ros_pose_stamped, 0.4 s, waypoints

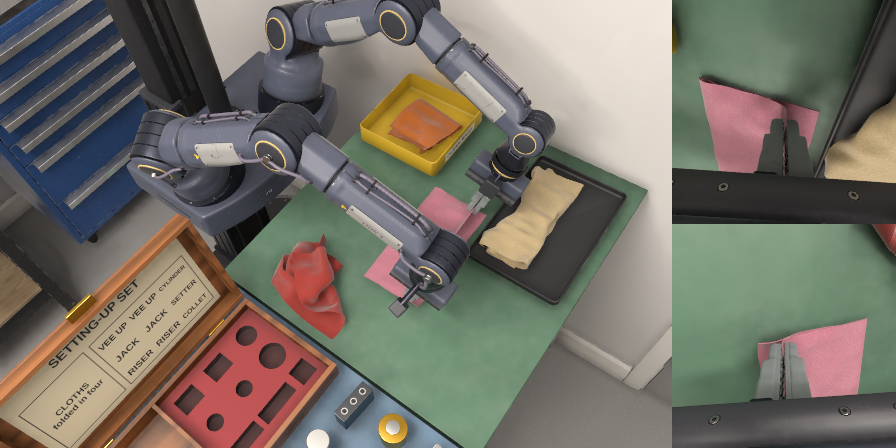R 585 -108 32, -29 4 -96, -96 -4 29, 2. L 576 136 32, -27 -27 -92, 96 4 -29, 2. Camera 889 -548 1091, -41 38 -83, 78 62 -10
right_pose: {position: {x: 0.5847, y: -0.1079, z: 0.0318}, orientation: {x: 0.710, y: -0.689, z: -0.117, w: 0.088}}
right_gripper: {position: 0.0019}
left_pose: {position: {x: 0.5762, y: 0.1355, z: 0.0323}, orientation: {x: -0.666, y: -0.720, z: 0.194, w: 0.009}}
left_gripper: {position: 0.0019}

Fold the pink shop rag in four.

right_pose: {position: {x: 0.5878, y: -0.1076, z: 0.0253}, orientation: {x: 0.709, y: -0.687, z: -0.128, w: 0.095}}
right_gripper: {position: 0.0000}
left_pose: {position: {x: 0.5801, y: 0.1361, z: 0.0257}, orientation: {x: -0.666, y: -0.719, z: 0.198, w: 0.014}}
left_gripper: {position: 0.0000}
